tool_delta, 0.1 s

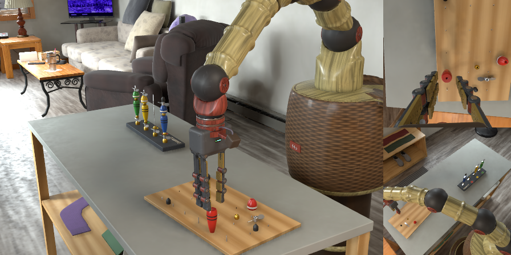R 34 524 1061, 0 100 0, 80 0 61, 38. Base. Camera 628, -1 31 95, 100 3 0

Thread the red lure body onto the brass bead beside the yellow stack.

R500501510
